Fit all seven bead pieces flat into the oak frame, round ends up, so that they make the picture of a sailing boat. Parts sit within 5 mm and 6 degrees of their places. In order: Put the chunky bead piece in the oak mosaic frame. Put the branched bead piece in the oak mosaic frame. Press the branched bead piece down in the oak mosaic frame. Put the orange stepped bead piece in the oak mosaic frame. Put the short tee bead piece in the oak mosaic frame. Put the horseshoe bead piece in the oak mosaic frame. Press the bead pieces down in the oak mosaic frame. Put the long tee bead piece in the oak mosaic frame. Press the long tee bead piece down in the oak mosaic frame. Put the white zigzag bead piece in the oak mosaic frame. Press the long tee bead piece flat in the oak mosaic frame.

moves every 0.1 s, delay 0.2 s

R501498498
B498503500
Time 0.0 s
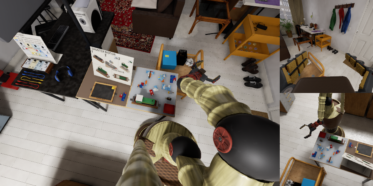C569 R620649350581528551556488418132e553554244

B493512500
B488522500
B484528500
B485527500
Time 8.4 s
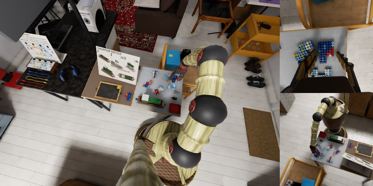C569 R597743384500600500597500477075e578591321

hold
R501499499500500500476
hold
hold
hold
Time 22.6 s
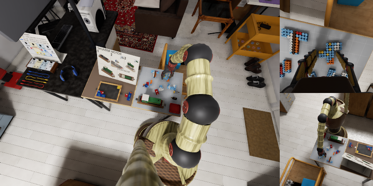C569 R573743389500600500600500505075e564591324

hold
hold
hold
hold
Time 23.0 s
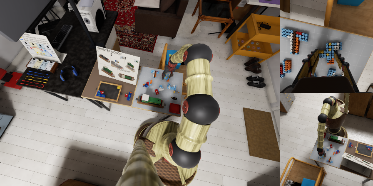C569 R573743389500600500600500505058e564591324

hold
hold
R498495497501500500504
R493489495
R483483491
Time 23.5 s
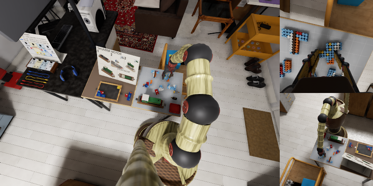C569 R573743389500600500600500505058e564591324

R471481486
R460483480499504500500
R453485477499510500500
R450486476499516501500
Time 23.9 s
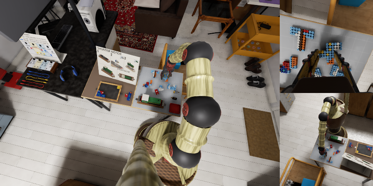C569 R566738386500600501600500505058e560585321

R450487475500521501500
R450488475500524501500
R450488474500524501500
R450488474499524501500
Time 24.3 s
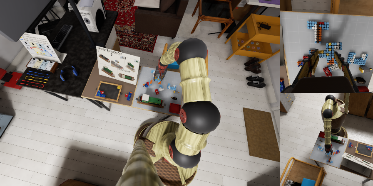C569 R547733377500600500599500485058e549578316

R450488473499524501500
R450488473499524501500
R450488474500524500500
R449489475500524500500
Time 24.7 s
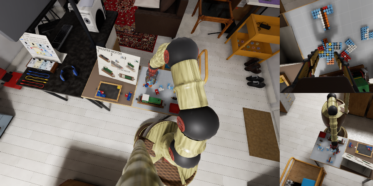C569 R526729367500600500588500452058e536572311

R447490478500524501500
R446493484499524501500
R444496490499524501500
R443499495500524501500
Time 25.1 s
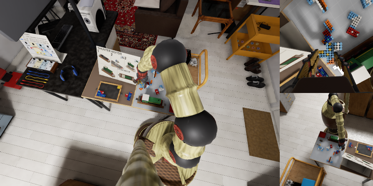C569 R505725358501600501567500426058e524568304

R443502498500524501500
R444503500500525501500
R443504502501525501500
R443506503501524501500
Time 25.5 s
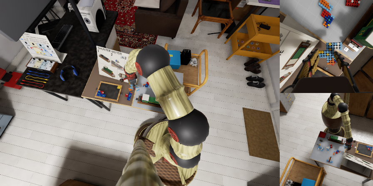C569 R482725356501600500538499408058e512571302

R444508503501524501500
R447509503500523501500
R453510503501520501500
R463511502501516501500
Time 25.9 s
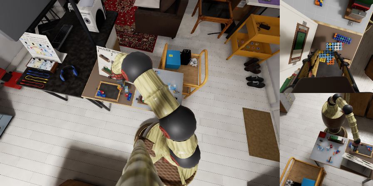C569 R459728357501600500505500400058e499579302

R473512501501510501500
R483510501500505501500
R491508500500502501500
R497505500
